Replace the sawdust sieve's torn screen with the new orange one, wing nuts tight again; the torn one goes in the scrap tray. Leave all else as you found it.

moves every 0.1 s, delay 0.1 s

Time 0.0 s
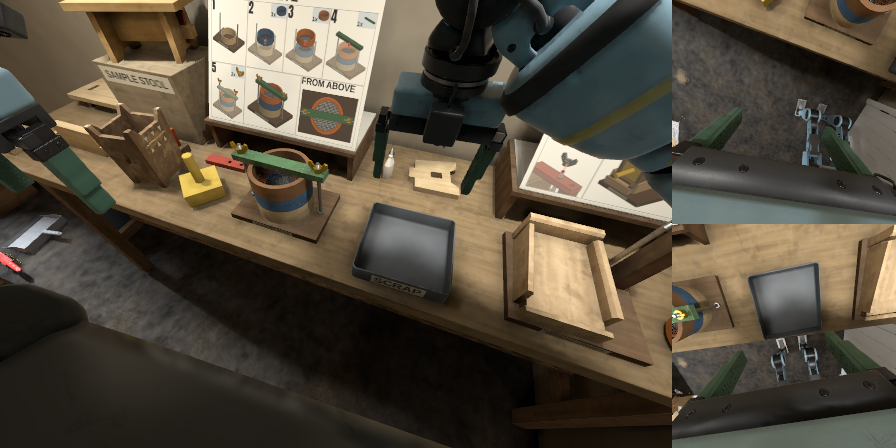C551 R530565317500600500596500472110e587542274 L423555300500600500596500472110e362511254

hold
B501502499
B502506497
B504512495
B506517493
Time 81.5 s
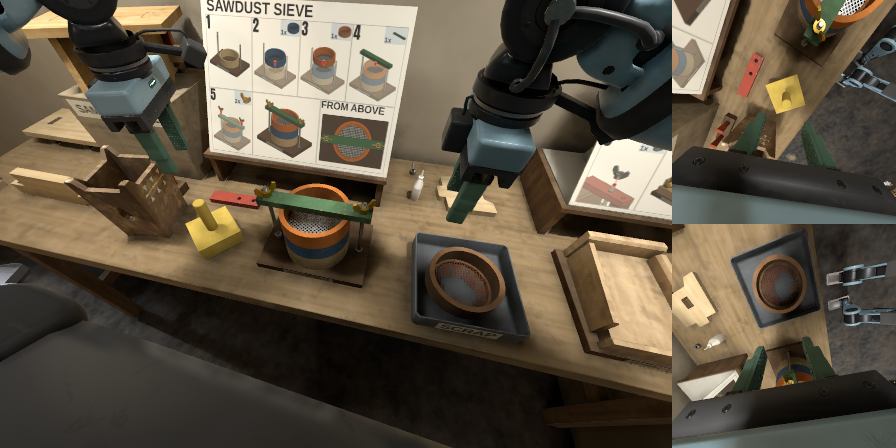C551 R541568309499600501472501404050e603529265 L436568334501600501508501400051e376521286

hold
hold
hold
hold
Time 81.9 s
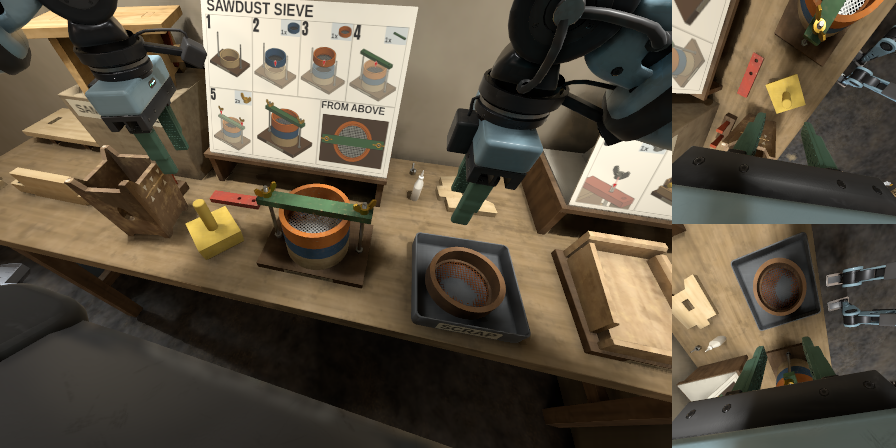C551 R543568309500600500473500404050e604529264 L436568334501600501508501400051e376521286

hold
hold
hold
hold
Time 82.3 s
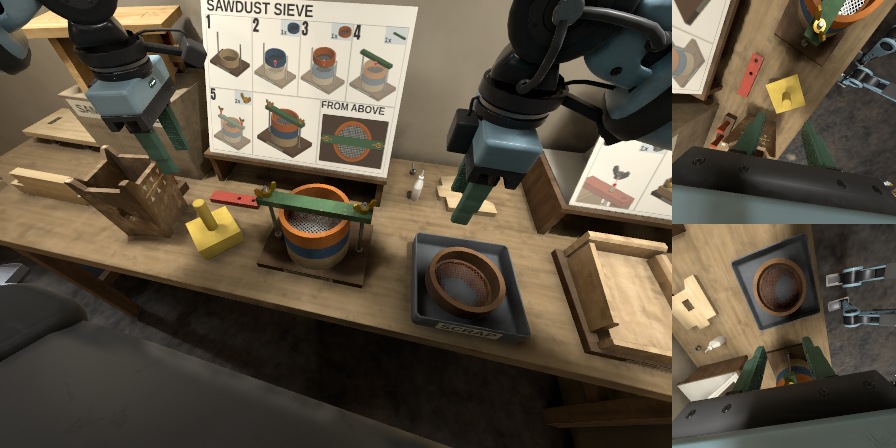C551 R543568309500600500472500404050e604529264 L436568334501600501508501400051e376521286

hold
hold
hold
hold
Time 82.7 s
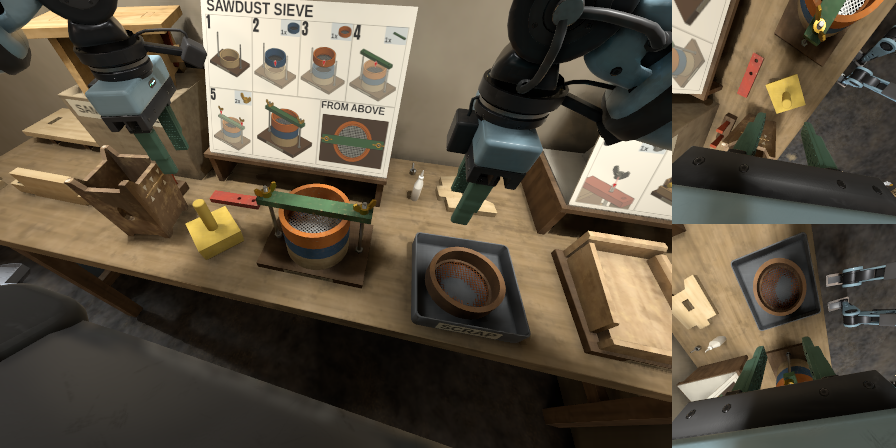C551 R543568309500600500472500404050e604529264 L436568334501600501508501400051e376521286

done
